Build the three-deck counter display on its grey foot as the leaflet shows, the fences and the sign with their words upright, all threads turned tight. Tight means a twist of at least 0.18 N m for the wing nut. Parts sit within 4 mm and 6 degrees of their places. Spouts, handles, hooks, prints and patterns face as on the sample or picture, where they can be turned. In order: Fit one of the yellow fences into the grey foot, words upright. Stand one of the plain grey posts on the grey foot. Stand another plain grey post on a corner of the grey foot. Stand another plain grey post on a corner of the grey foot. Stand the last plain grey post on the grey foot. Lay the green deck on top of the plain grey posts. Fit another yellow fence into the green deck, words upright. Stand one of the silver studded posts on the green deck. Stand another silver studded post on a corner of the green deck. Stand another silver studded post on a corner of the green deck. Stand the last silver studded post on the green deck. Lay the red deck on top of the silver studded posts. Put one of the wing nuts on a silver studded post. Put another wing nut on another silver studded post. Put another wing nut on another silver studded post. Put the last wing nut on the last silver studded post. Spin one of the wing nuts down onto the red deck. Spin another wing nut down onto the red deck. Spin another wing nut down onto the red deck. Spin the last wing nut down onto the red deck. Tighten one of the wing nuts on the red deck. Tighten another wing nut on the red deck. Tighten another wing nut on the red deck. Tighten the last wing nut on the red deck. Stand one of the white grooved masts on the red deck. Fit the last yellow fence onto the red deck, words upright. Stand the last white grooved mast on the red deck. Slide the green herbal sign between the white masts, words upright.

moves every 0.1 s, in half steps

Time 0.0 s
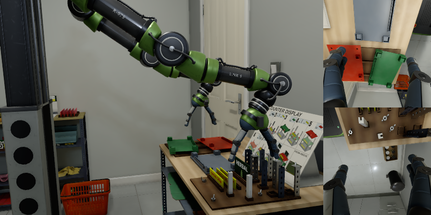C508 R570568463500600500599500516126t500425646i512574647m488574647e505483465 L549568603500600500401500484126t500575645i512426647m488426647e486482589

R494496499 L494496499t500499500i500501500m500501500
L504500502502500493500t500491500i500509500m500509500
L522504505503500482500t500488500i500512500m500512500
L525514506504500473500t500489500i500511500m500511500
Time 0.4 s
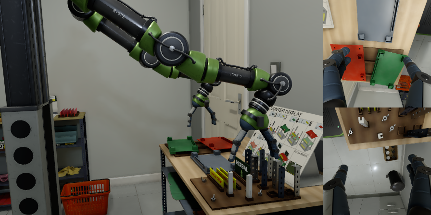C508 R570568463500600500599500516126t500425646i512574647m488574647e505483465 L551569604505600501401505484113t500566646i512436647m488436647e486483589

L517522502506502469500t500489500i500511500m500511500
L482534494506502469500t500489500i500511500m500511500
L443542484506504472500t500489500i500511500m500511500
L407546477507504474500t500489500i500511500m500511500
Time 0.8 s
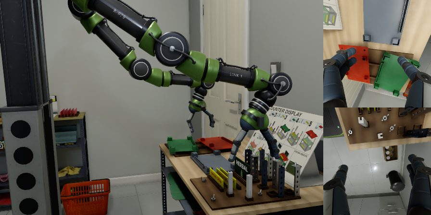C508 R570568463500600500599500516126t500425646i512574647m488574647e505483465 L549575603522598504404522486088t500553646i512448647m488448647e473497586

L377540468506504475500t500489500i500511500m500511500
L356532465507504477500t500489500i500511500m500511500
L343520462505502481500t500489500i500512500m500512500
L339512460503502485500t500489500i500512500m500512500
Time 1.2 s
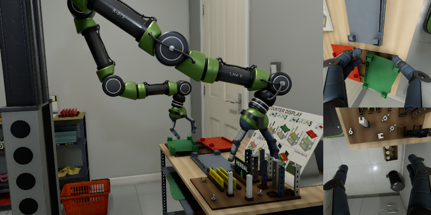C508 R570568463500600500599500516126t500425646i512574647m488574647e505483465 L525580597534594507407535489062t500540646i512461647m488461647e441515579

L339504460501502489500t500488500i500512500m500512500
L339498460501502492500t500492498i500506499m500506499
L341494462501502494500t500497500i500503500m500503500
L339490463t500492498i500506499m500506499
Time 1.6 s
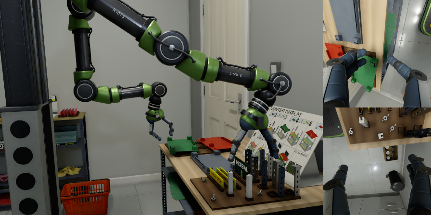C508 R570568463500600500599500516126t500425646i512574647m488574647e506482465 L498580590539592507409540490045t500531645i512469647m488469647e411519573

L339488463500502497500t500485496i500512497m500512497
L339486463499502498500t500496499i500503499m500503499
L340486464t500505502i500497501m500497501
L342484463497500500500t500509503
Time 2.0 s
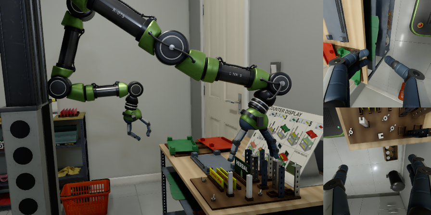C508 R570568463500600500599500516126t500425646i512574647m488574647e506482465 L471578584540591506409541491036t500527645i512473646m488473646e383514569

L342482463497500503500
L345480463495502504500
L352478466495502504500
L365480470495502504500
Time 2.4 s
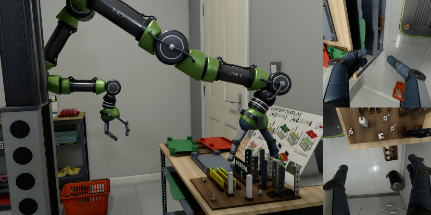C508 R569568463500600500599500516126t500425646i512574647m488574647e506482465 L445575578539592504408539490042t500530646i512471647m488471647e359501565

L392484477
L422488483498502504500
L456492490
hold
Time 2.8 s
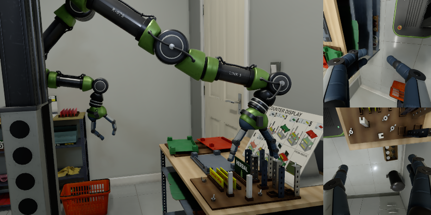C508 R569568463500600500599500516126t500425646i512574647m488574647e506482465 L433573575537593503408537491042t500530646i512471647m488471647e346491565

hold
hold
hold
hold
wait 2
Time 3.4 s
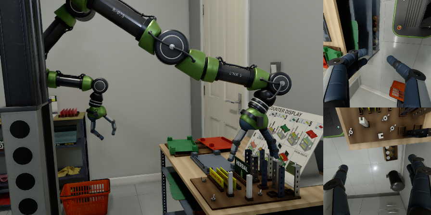C508 R569568463500600500599500516126t500425646i512574647m488574647e506482465 L433573575537593502408537491042t500530646i512471647m488471647e346490565

L496500501
hold
hold
hold
B501500500
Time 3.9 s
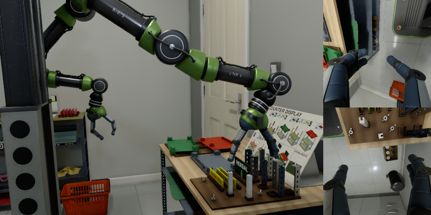C508 R570568463500600500599500516126t500425646i512574647m488574647e506482465 L432573575537593502408537491042t500530646i512471647m488471647e346490565

B509499502
B523498504
B535497506
B539497506
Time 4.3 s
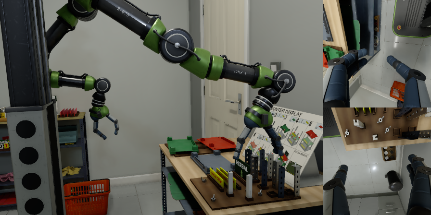C508 R576567465501600500599499517126t500425646i512574647m488574647e515482467 L438572576538593503408538490042t500530646i512471647m488471647e353490565

B534498505
B522499503
hold
hold
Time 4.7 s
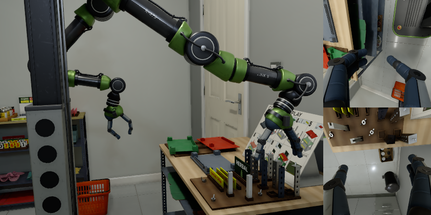C508 R592570468499600500598501518126t500425646i512574647m488574647e525482469 L452573578536593503407536489042t500530646i512471647m488471647e363490565

hold
hold
hold
hold
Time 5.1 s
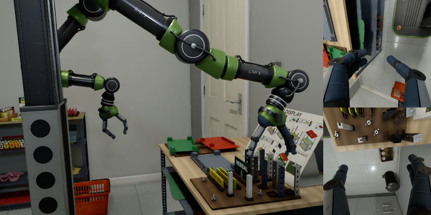C508 R586567468500600500598500518126t500425646i512574647m488574647e524482469 L447573577537593503408537489042t500530646i512471647m488471647e362490565

R510506502
hold
hold
hold
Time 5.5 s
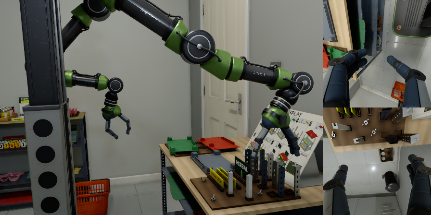C508 R589568468499600500598501518126t500425646i512574647m488574647e525482469 L449573578537593503408537489042t500530646i512471647m488471647e362490565

hold
hold
R517504502500500490500t500503500i500497500m500497500
R529510505502498480500t500512500i500489500m500489500
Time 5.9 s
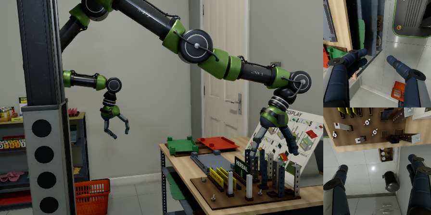C508 R588568468501600500598499518126t500426646i512573647m488573647e525482469 L448573578537593503408537489042t500530646i512471647m488471647e362490565

R531516519503492472500i500488500m500488500
R515518537505486471500t500511499i500489499m500489499
R483522568506474475500t500510499i500490499m500490499
R453526595508466481500t500511500i500489500m500489500
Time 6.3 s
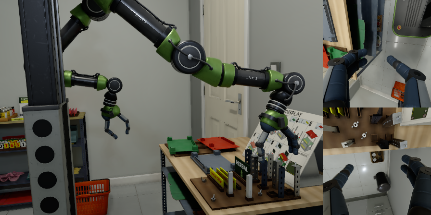C508 R593571473516599503595484525101t500440645i512558647m488558647e517491471 L449573578537593503408537489042t500530646i512471647m488471647e362490565

R430530613506458485500t500512500i500488500m500488500
R419530619507456487500t500513500i500487500m500487500
R412526620507456489500t500512500i500488500m500488500
R406522617508456491500t500512500i500488500m500488500
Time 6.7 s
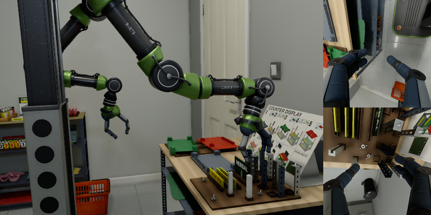C508 R580576493522597511585475547072t500455645i512544646m488544646e499504477 L449573578537593503408537489042t500530646i512471647m488471647e362490565

R401520613507456492500t500512500i500488500m500488500
R399522610508456494500t500512500i500488500m500488500
R400526609506456495500t500512500i500488500m500488500
R404534603506456495500t500512500i500488500m500488500
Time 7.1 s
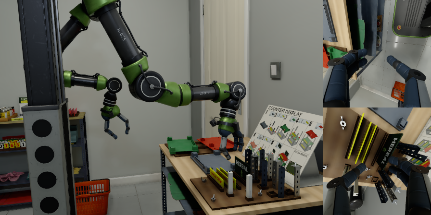C508 R564580513522595521569470565045t500469646i512531647m488531647e484511481 L449573578537593503408537489042t500530646i512471647m488471647e362490565

R418550587506462495500t500505500i500496500m500496500
R437562566506472498500t500508498i500494499m500494499
R462564539504482499500t500503500i500497500m500497500
R481556518t500504500i500495500m500495500
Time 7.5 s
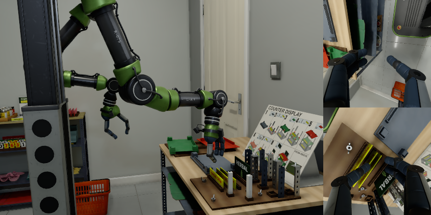C508 R552589526520594527555466576029t500478645i512523646m488523646e478513483 L448573578537593503408537489042t500530646i512471647m488471647e362490565

R493536503t500501500i500498500m500498500
Rt500512496i500490497m500490497
Rt500501500i500498500m500498500
Rt500505499i500495499m500495499
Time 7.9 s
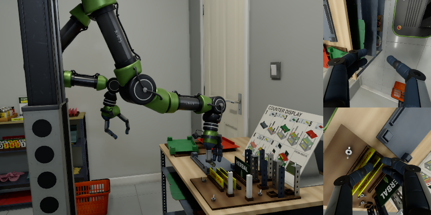C508 R552594526519594528554466577015t500484643i512517645m488517645e478513483 L449573578537593503408537489042t500530646i512471647m488471647e362490565

Rt500495503i500503502m500503502
Rt500496501
Rt500496501
hold
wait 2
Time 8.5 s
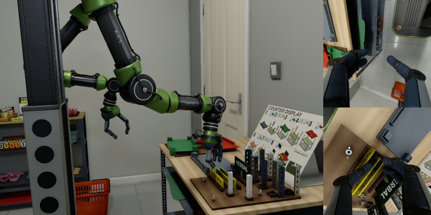C508 R552594526519594528554466577023t500479645i512519647m488519647e478513483 L449573578537593503408537489042t500530646i512471647m488471647e362490565

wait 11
R500508497
R500518497
R500518497
R499512498
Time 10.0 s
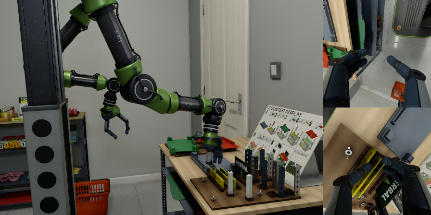C508 R552596526519594528554466577023t500479645i512519647m488519647e479513483 L449573578537593503408537489042t500530646i512471647m488471647e362490565

R499506498
R499504498
hold
hold
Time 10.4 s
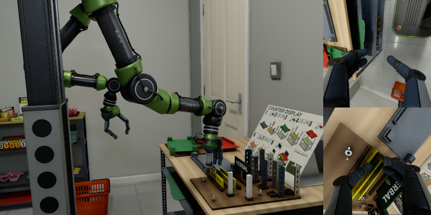C508 R552597526519594528554466577023t500479645i512519647m488519647e479513484 L449573578537593503408537489042t500530646i512471647m488471647e362490565

R500500500
hold
hold
hold
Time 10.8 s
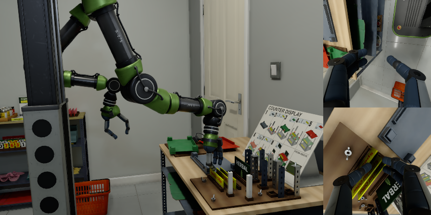C508 R552597526519594528554466577023t500480645i512519647m488519647e479513484 L449573578537593503408537489042t500530646i512471647m488471647e362490565

hold
Rt500500501
R499502498
hold
R497502503
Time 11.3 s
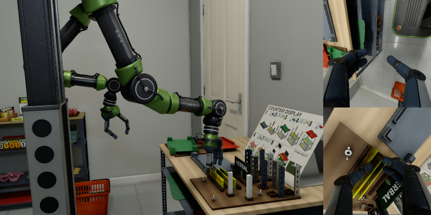C508 R552597526519594528554466577021t500481645i512519647m488519647e479513484 L448573578537593503408537489042t500530646i512471647m488471647e362490565

R496500511
R495500519t500498501
R496502524
R494502525t500498500
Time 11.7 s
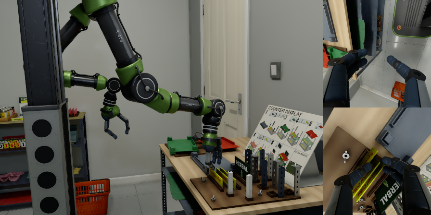C508 R552597529519594528554466577022t500480646i512519647m488519647e480512485 L449573578537593503408537489042t500530646i512471647m488471647e362490565

R493502523t500498500
R494502518t500497500
hold
hold
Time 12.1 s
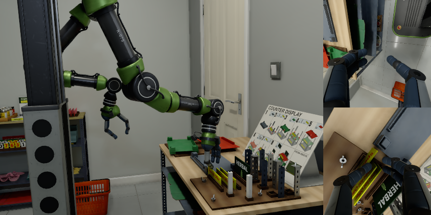C508 R551597532519594528554466577023t500480645i512519647m488519647e480512486 L448573578537593503408537489042t500530646i512471647m488471647e362490565

hold
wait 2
R499484498
R499472498
R500472500
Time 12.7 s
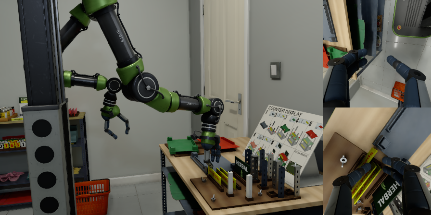C508 R551596532519594528554466577024t500478646i512519647m488519647e480512486 L449573578537593503408537489042t500530646i512471647m488471647e362490565

Rt500501500
hold
hold
Rt500501500
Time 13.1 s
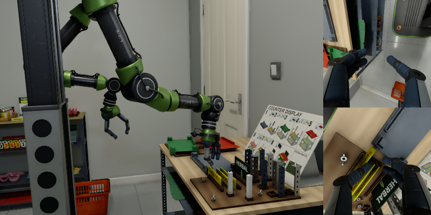C508 R551594532519594528554466577023t500479646i512519647m488519647e479512486 L449573578537593503408537489042t500530646i512471647m488471647e362490565

hold
hold
hold
hold
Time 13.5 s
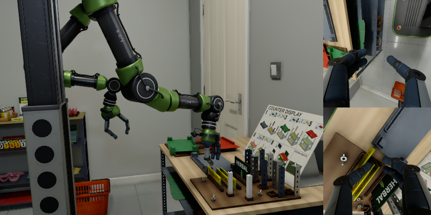C508 R551594532519594528554466577023t500479646i512519647m488519647e479512486 L449573578537593503408537489042t500530646i512471647m488471647e362490565

hold
hold
hold
hold
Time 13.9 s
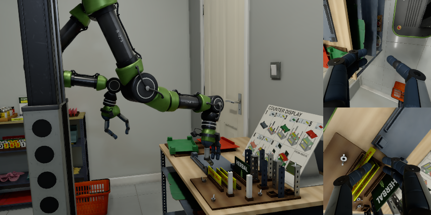C508 R551594532519594528554466577023t500479646i512519647m488519647e479512486 L449573578537593503408537489042t500530646i512471647m488471647e362490565

B502503500
B509512500
B519525500
B527536500
